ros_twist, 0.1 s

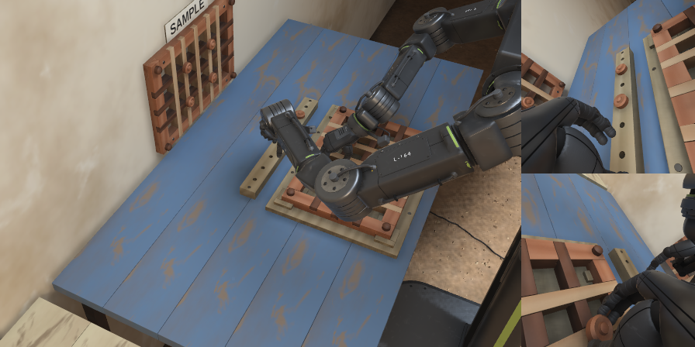R 416 24 62, 0 0 -100, 83 56 0, 23, tips 13 19 104, 20 55 105, 5 55 105, -8 35 47, -18 35 43. L 564 50 87, 0 0 -100, -50 87 0, 39, tips 13 -14 105, 19 -65 105, 5 -65 105, -8 -34 55, -18 -33 50. Base. Camera 119 1073 1102, 31 -64 -71, -89 -45 1

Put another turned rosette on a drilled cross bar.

right_twist: {linear: {x: 0.000, y: 0.000, z: -0.009}, angular: {x: 0.00, y: 0.00, z: 0.00}}
right_gripper: {position: 0.008}
right_thumb: {thumb_x: 0.000, thumb_y: 0.000, thumb_z: 0.000}
right_index: {index_x: 0.000, index_y: 0.000, index_z: 0.000}
right_middle: {middle_x: 0.000, middle_y: 0.000, middle_z: 0.000}
right_ring: {ring_x: 0.000, ring_y: 0.000, ring_z: 0.000}
right_little: {little_x: 0.000, little_y: 0.000, little_z: 0.000}
left_twist: {linear: {x: 0.000, y: 0.000, z: 0.000}, angular: {x: 0.00, y: 0.00, z: 0.00}}
left_gripper: {position: 0.039}
left_thumb: {thumb_x: 0.000, thumb_y: 0.000, thumb_z: 0.000}
left_index: {index_x: 0.000, index_y: 0.000, index_z: 0.000}
left_middle: {middle_x: 0.000, middle_y: 0.000, middle_z: 0.000}
left_ring: {ring_x: 0.000, ring_y: 0.000, ring_z: 0.000}
left_little: {little_x: 0.000, little_y: 0.000, little_z: 0.000}
cmd_vel: {linear: {x: 0.000, y: 0.000}, angular: {z: 0.00}}
